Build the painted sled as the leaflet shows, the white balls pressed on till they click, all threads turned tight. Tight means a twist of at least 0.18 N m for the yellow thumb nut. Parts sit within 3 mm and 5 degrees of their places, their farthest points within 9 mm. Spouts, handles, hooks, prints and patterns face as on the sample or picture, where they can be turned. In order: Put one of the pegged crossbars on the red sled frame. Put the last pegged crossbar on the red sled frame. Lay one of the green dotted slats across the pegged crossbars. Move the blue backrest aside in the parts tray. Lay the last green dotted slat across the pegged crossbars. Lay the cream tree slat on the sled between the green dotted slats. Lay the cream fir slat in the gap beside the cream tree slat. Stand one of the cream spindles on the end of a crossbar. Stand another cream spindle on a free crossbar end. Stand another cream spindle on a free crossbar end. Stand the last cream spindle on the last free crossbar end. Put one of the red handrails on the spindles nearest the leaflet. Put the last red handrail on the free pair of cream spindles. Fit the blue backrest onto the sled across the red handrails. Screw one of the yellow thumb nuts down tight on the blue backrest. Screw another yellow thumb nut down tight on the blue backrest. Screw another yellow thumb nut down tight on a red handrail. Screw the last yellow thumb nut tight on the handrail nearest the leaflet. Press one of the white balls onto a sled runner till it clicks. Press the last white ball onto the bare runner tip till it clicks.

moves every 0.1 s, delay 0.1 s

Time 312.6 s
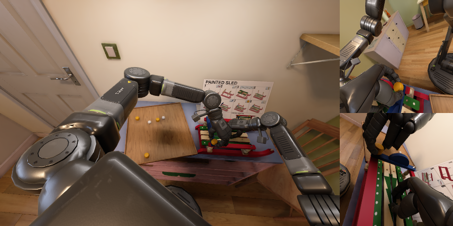C549 R583645334500600501416500555016t515531623i524562625m506562625r490540566l478539559e600597247 L553628315501600501445500584020t516471624i524436625m506436626r491459557l479460552e466564346 E534549

L503500500500558501500
L502500500500560501500r499499499l500499499e554500481
L502500500500559501500
Rt497485503 L502499500500541501500
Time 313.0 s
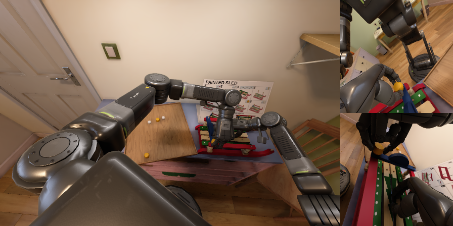C549 R583645334500600501416499555016t515531624i524562625m506562625r490540566l478539559e600597247 L553628316501600500524500597020t516471624i524436625m506436626r490458557l478459551e485567340 E534549

Rm501500500 L502499499500519501500t498481494r500498499l500499500
hold
hold
L501500500501498501500t498483495i499508498m500509496
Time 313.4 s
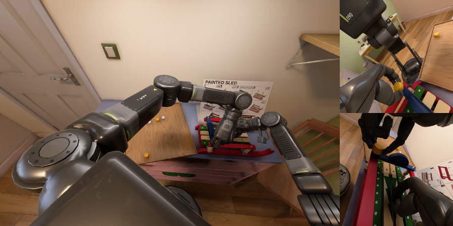C549 R583645334500600501416500555015t516532624i524562625m507562625r490540566l478539559e600597247 L553628315501600499548500588020t516471624i524436625m506436626r490457556l478458551e494567336 E534549

Rm499500500 L501500500501496501500t499493498i499503499m500504498
L501500500500489501500t501500500i500499500m500499500r500501500e493499504
Rt496484502 L501500500500481501500t501501500
L501500500500465500500t501501500i500498500m500498500
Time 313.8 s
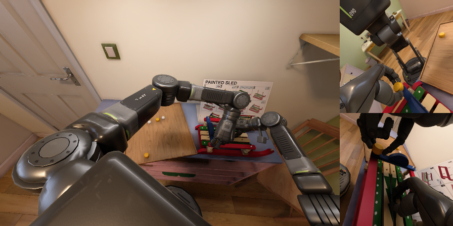C549 R583645335500600501417500555015t516533624i524562625m506562625r490540566l478539559e600597248 L553628316500600500538500592023t516473624i524435625m506434626r490457556l478458551e492567337 E534549

L501501500500450500500t500502500i500498500m500498500e456503518
Rt496483502 L500500501500443500500t500504500i500495500m500495500
L500500501500442500500r500501502l500500503
L501499501499446499500t499502500i500497500r500502506l501502505e454491511
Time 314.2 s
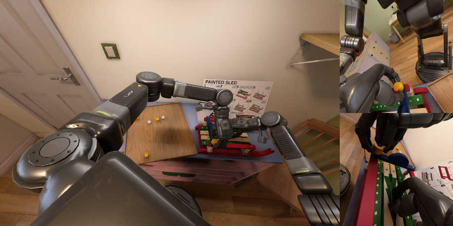C549 R583645334500600501417500555015t515532624i524562625m506562625r490540566l478539559e600597247 L553627315500600501470499595030t516476624i524431625m506431626r490458556l478458551e477567343 E534549

L501500500499451499500r500501505l501503505e467482508
Rt496484502 L501500500500456500500r500501503l501502505
L501500500500461500500r500500502l500500503
L502500500499464500500r500500502l500500502e487492502
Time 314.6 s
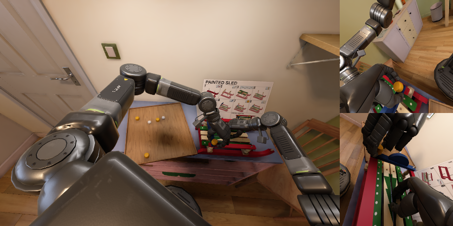C549 R584645334500600501417500555015t515532624i524562625m506562625r490540566l478539559e600597247 L553628316500600501416499555033t515477624i524430625m506429626r490459561l479461557e462561347 E534549

Ri499500500 L502500500499465500500r500500502l500500502
L502500500500464500500r500500502e495511499
L502500500500462500500r500500502
L503500501500460500500r500500502
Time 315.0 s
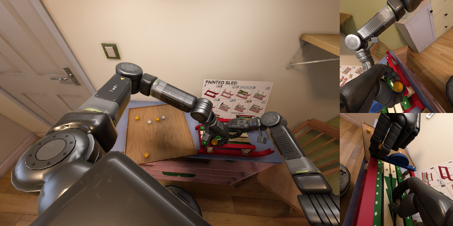C549 R583645334500600501417500555016t515532624i523562625m506562625r490540566l478539559e600597248 L553628315500600500400500508033t515477624i524430625m506429626r490459564l478461559e459561347 E534549

L503500501500454500500r500500502
Rm501501500 L503500501500446500500e529524492
Rt496485502 L503500501500442500500
L503499501501443500500e548521485
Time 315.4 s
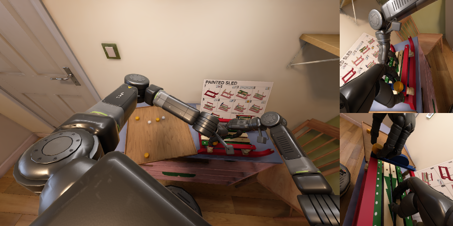C549 R584645334500600501417500555016t515532624i523562625m507562625r490540566l478539559e600597248 L553628315500600499418500442033t515477624i524430625m506429626r490460566l478461560e464571345 E534549

L502500500501461501500
Ri501500500m499500500 L502500500501484501500
hold
hold
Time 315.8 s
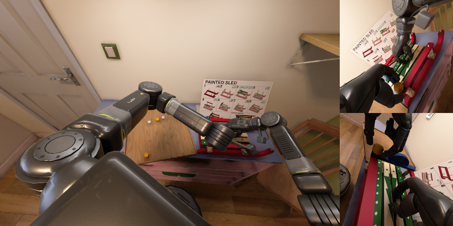C549 R583645335500600501416499555015t515532624i524562625m507563625r490540566l478539559e600597248 L553627315501600500452501412033t515477624i524430625m506429626r490459566l478461560e477577341 E534549

Rt497485502
hold
Lt500497500i500502500m500503499
L502500501500501500500t500495500i500505500m500506499
L501500501500503500500t500495500
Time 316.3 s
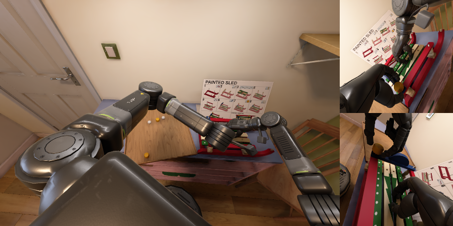C549 R583645334500600501416500555015t515532623i524562625m506562625r490540566l478539559e600597248 L553627315500600500451500413031t515476624i524430625m506431625r490459566l478461560e477576341 E534549

L501501501500509501500t500495500i500505500m500505500
L501501501500517501500t500501500i500505500m500499500
Rt497486503 L501501501499533500500t500496499i499502500m500501500
L501501501499549500500t500488497i499504498m500504498r500500498l501500498e460479513
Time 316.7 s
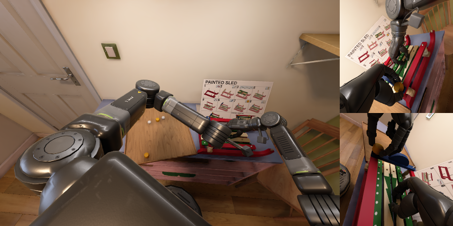C549 R583645335500600501416499555015t515532623i524562625m506563625r490540566l478539559e600597248 L553628315500600500436500423025t515474625i524435626m506434625r490459566l478461560e474575342 E534549

Rm501500500 L500500501500556500500t501481494i498507497m500508497r500500497
Rm501500501 L500500501500556500500t501480494i499509497m500509497l501500497e471468509
L501500501499549500500i499510497r500500497
L502499501499540500500m500510496r500500497l501500498e495471504
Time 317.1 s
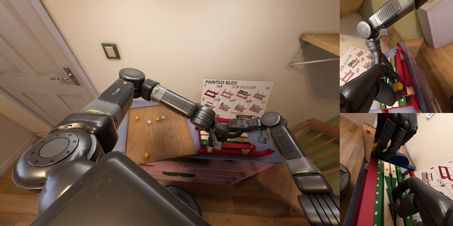C549 R584645334500600501417500555015t515532624i524562625m507562625r490540566l478539559e600597247 L553628315499600501401499489021t516470624i524434625m506434625r490460563l479461557e460566346 E534549

Rm499500500 L502499501499534499500l501500498
L502499501499533499500r500500497l500500498
L502499501500533500500
Rm500501500 L503499500500533500500t500483495r500500497l500500498e507518498
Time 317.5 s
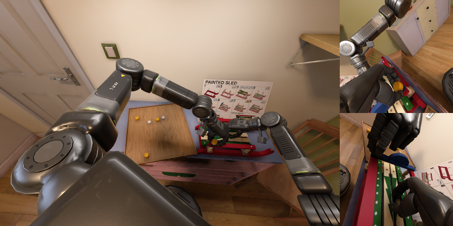C549 R583645334500600501416500555015t515532624i524562625m506562625r490540566l478539559e600597247 L553628316500600500407500538021t516470624i524435625m506434625r490460560l479461555e460557347 E534549

L502499500500533500500
L502499500500538500500t500482494m500509497r500499498l500499498
L502499500500546500500
L502499500499553500500
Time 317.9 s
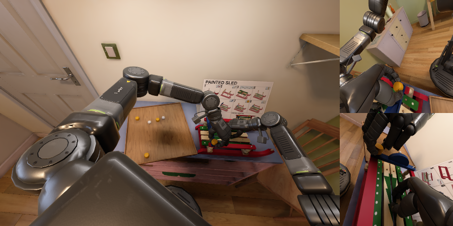C549 R584645334500600501417500555015t515532624i524562625m506563625r490540566l478539559e600597247 L553628316500600501438499579021t516471624i524435625m506435625r490459558l479460552e465564346 E534549

L502499500500556500500t500482494r499499499l500499499e549506487
L501499500500559500500
L501499500500560500500e555496480
L501499499500551501500r500499499l500499499
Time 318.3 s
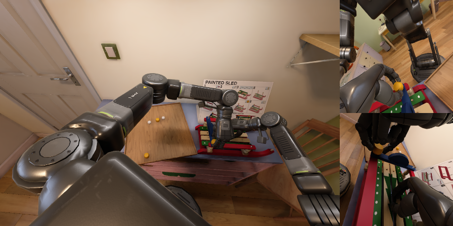C549 R583645334500600501417500555015t516532624i524562625m506563625r490540566l478539559e600597247 L553628315501600500514500599021t515471624i524436625m507435625r490458557l478459551e483568341 E534549

Rm500499500 L501499499501529501500
hold
hold
L501499500500499500500t500483495i498507498m499507497r500499500
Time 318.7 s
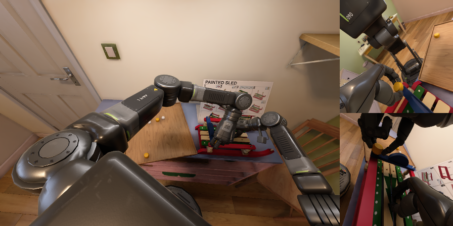C549 R583645334500600501417500555015t516532624i524562625m506562625r490540566l478539559e600597247 L553628315500600500548500588021t516472624i524436625m507435625r490458556l478458551e494567336 E534549

Rt496485502 L501499500500496500500t500493498i499503499m500503499
Rm500501500 L501499500501489500500t500501500i500499500m500499500r500501500
L501500500501480500500t500501500r500501500e483498509
L501500500501464500500t500502500i500498500m500498500
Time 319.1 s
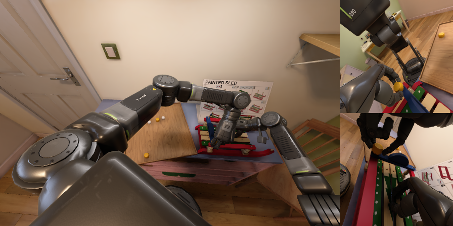C549 R583645334500600501417500555015t516532624i524562625m506562625r490540566l478539559e600597247 L553628315500600500539500592024t515473624i524435625m507434625r490458556l478458551e493567337 E534549

Rt496484503 L500500501500450500500t500501500i500498500m500498500
L500500502500442500500t501502500i500497500m500497500e447501518
L500501502500441500500t501502500
L500500501500446500500m500498500r500500501l500501501e456490511
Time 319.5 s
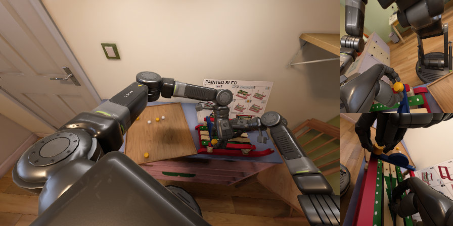C549 R583645334500600501417500555015t515532624i524562625m506563625r490540566l478539559e600597247 L553628316500600501470499595029t515475624i524432625m507432625r490458556l478458551e477567343 E534549

L501500500499451499500t500501500i500499500r500501502l501503503e466482508
Rt497485502 L502500500500456499500i500499500m500499500r500501506l500501504
L501500500500462500500r500501504l501502504e485476504
L501500500499466500500t499500500i499499500l501501506e491485502
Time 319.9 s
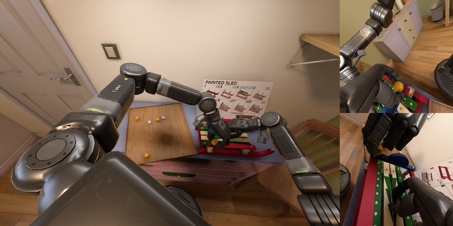C549 R584645334500600501417500555016t515532624i524562625m506563625r490540566l478539559e600597248 L553628316500600501416499555031t516477624i524431625m507430625r490459560l478460554e463561347 E534549

L501500500499467500500r500500502l501501504e490500501
L501501500500466500500l500500503
L502501500500464500500r500500502
L503499501500463500500r500500502l500500501
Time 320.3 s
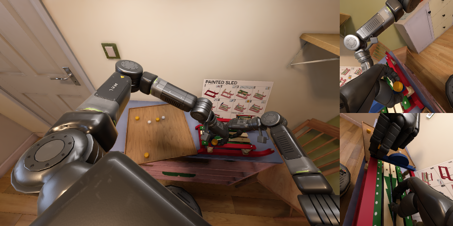C549 R584645334500600501417500555016t515532624i524562625m506563625r490540566l478539559e600597248 L552628315500600500401500510032t515477624i523430625m507430625r490459562l479461558e459558347 E534549

L503500501500457500500r500500502
L503500501500449500500r500500502
Rt498485502 L503500501500442500500r500500502
L503500501501441500500e548523485
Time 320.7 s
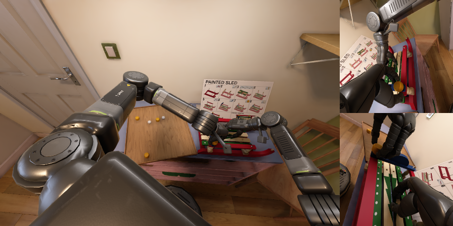C549 R584645334500600501417500555016t515532624i524562625m506563625r490540566l478539559e600597248 L553628315500600499415500447032t515477624i523430625m507430625r490459565l478461559e463568345 E534549

L503500500501455500500
L502500500501478501500
hold
hold
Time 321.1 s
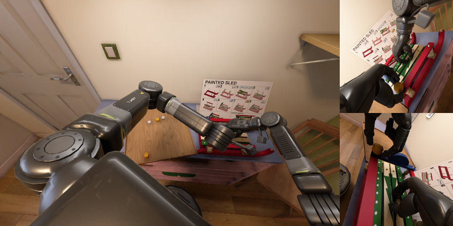C549 R583645335500600501417500555015t516533624i524562625m506563625r490540566l478539559e599597248 L553628315501600500452500412032t515477624i523430625m507430625r490459566l478461559e477576341 E534549

hold
hold
Li500499500
L502500501500502500500t500495500i500504500m500505500
L502500501500505500500
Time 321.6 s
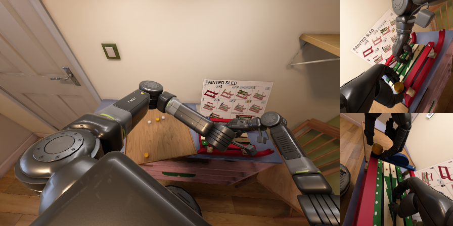C549 R583645335500600501417500555015t515532624i524562625m506563625r490540566l478539559e600597248 L553628315500600500452500412032t515477624i523430625m507430625r490459566l478461559e477576341 E534549

L501500501500510500500m500505500
L501500501500518500500t500501500i500504500m500505500
L501500501499535500500i500504500m500505500e471485510
L501501500499549501500t500499500i500499500m500501500
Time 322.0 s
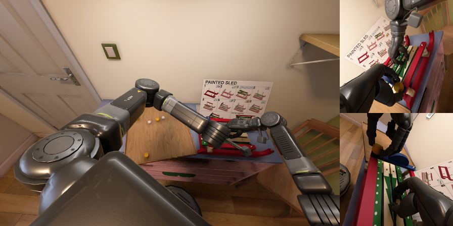C549 R583645335500600501416500555015t515532624i524562625m506563625r490540566l478539559e600597248 L553628316500600501435501424025t515474625i523434625m507436626r490459566l478461559e474574342 E534549

L500501500499555501500t500490498i500501499m500502498r500500499
L500501499499555500500t501482495i499505498m499505497r500500497l501499498e473469508
L501500499499548499500t501480494i499510497m499510496
Rt497486503 L502500500499539499500t501483495r500500497l501499497
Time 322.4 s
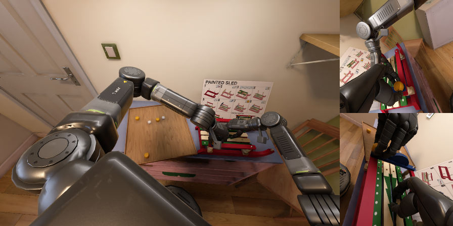C549 R584645334500600501417500555016t516532624i524562625m506563625r490540566l478539559e600597247 L553628315499600500401499490022t516471624i524433625m506435625r490459564l479461558e461564346 E534549

L502500500499534500500i499511497m500511496r500500497
L501499500500532500500l500500498
L501499500500531500500t501486496i499508498m500509497r500500497l500500498
L502500500500532500500t501484495i498509498m500510496l500500498e506520498
